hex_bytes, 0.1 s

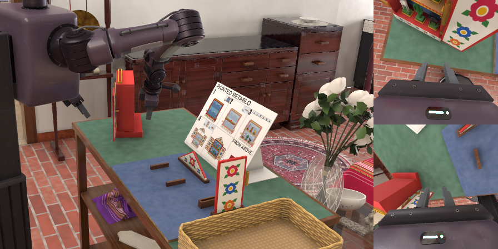R -120 625 1675, -12 91 41, 6 42 -91, 32. L -398 692 1822, 45 85 28, 52 0 -85, 41. Base. Camera 825, 2 37 93, 100 -4 0

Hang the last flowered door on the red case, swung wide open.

87989B7FD7FD801677B69800800800800800800A0B800800800
